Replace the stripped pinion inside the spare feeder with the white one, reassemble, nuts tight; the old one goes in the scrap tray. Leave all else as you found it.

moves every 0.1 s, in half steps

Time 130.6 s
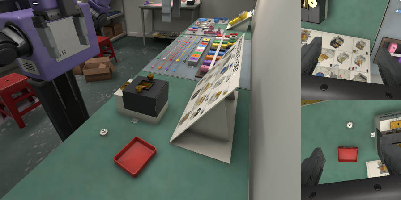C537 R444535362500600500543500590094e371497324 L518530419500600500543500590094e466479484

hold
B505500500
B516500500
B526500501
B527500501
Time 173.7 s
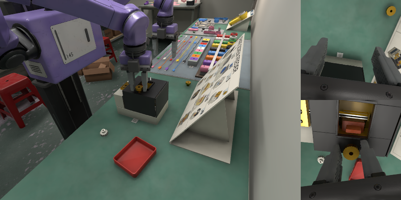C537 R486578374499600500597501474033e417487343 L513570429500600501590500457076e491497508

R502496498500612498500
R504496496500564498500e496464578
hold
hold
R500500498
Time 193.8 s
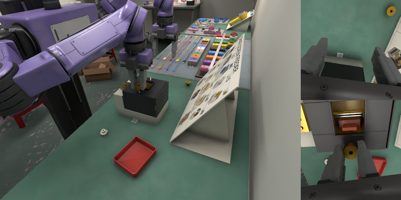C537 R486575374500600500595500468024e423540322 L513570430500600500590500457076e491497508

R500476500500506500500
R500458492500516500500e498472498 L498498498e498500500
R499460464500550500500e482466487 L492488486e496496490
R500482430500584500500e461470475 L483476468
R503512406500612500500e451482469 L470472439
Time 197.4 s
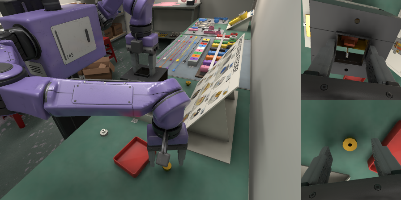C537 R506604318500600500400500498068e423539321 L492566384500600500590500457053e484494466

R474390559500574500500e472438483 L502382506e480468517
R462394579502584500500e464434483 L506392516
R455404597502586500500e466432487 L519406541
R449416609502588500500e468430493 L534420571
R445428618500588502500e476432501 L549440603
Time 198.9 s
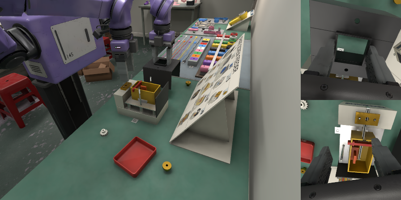C537 R476568383501600499516501599068e413498329 L510575422500600500590500457053e494500502

R462524581502558502500 L500598506
R475544553502540502500 L500570502
R485560528502524500500 L498548500
R494572510502512500500e526518503 L500528500
R496574504e528526499 L500514500
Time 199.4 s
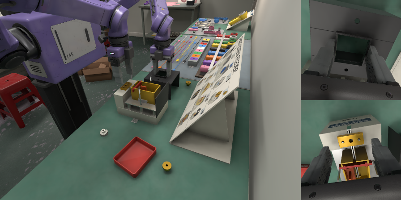C537 R471578394500600500543500590068e417495336 L510590423500600500590500457053e497505500

R498564502e526526497
R500550502500500500500e520522499
R500532500
R500516500
hold
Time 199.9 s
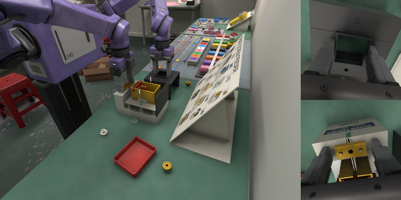C537 R471586394500600500543500590068e421499335 L510590423500600500590500457053e497505500

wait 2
R500500500500500500460 L500502500500500500525
R500500500500500500460
R500500500500500500460
R500500500500500500490
R500488500500500500490
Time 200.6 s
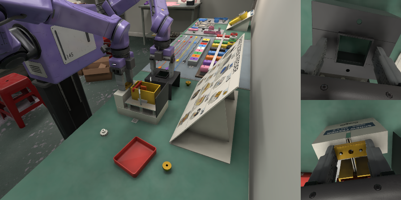C537 R471586394500600500543500590049e421499335 L510590423500600500590500457078e497505500

R500466500500500500490
R500438498 L500488498500496500500
R500414494e466470497 L500464498500488500500
R497408474e454476485 L493434482500462500500
R494416440e439488466 L485410458500428500500
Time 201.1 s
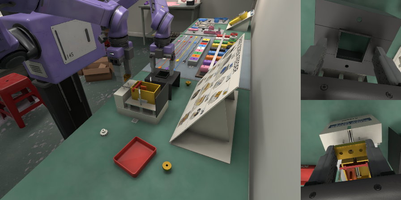C537 R471575393500600500543500590049e416494335 L510586422500600500593500463078e496503500

R491440404e429504450 L474404427500398500500
R491466376e424522438 L465412397500380500500
R488498362e426538436 L457430377500372500500
R490528362e434550436 L454448367500370500500
R490558374e446558443 L454464371500376500500
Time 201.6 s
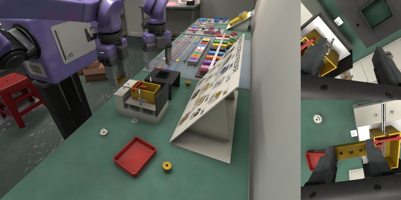C537 R470568370500600501543499590049e402499323 L503570403500600500592500540078e485489481

R491586390e461564449 L459480383500390500500
R493610410e477566459 L465496403498408500500
R494628430e491566466 L474512425498426500500
R497636450e505564474 L483528448498446500500
R497638466e513560480 L491544472498466500500
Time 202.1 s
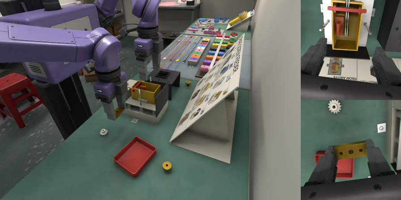C537 R468589352500600500544500590049e397512315 L496569384500600500550500587078e475488460

R497626480e522552487 L496564488
R498606490e520540491 L498584496
R500580496e520532495 L500596500500498500500
R500558500 L500598500
R500536500 L500586502
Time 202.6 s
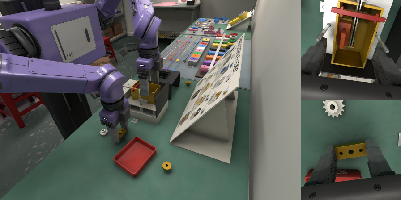C537 R468610350500600500544500590049e401520313 L496585382499600500543500590078e477493455

L498568500
R500508502 L498544502
hold
L500510500
hold
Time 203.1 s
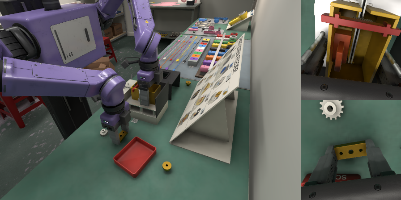C537 R468612350500600500543500590049e402521313 L496594382500600500543500590078e478496452

hold
hold
R500502500500500500519 L500498500500500500460
L500498500500500500460
L500498500500500500460
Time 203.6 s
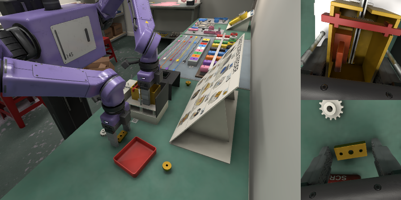C537 R468612350500600500543500590068e402521313 L496594382500600500543500590064e478496452

L500498500500500500490
L500496502500500500490
L500480502500500500490
L500462500
L500442500
L498430500e495476522
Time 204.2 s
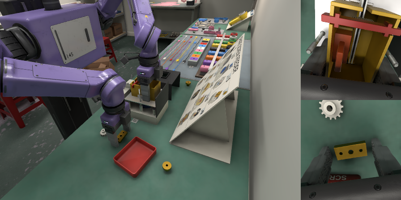C537 R468612350500600500543500590068e402521313 L496589382500600500543500590064e477494453

L500424500
R498496500500498500500 L500422502
R500478500500494500500 L500422500
R500454502500486500500 L500424504
R502420504500466500500 L506432516
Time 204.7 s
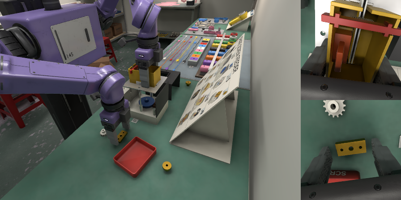C537 R468608350500600500539500592068e401520313 L496573382500600500543500590064e475489457

R504394510500442500500e476470503 L515442536
R511378518500424500500e484470506 L528458561
R517372530500414500500e496470510 L540472585
R527374543500410500500e514464518 L551484605
R538380557500408500500e537462527 L557494618
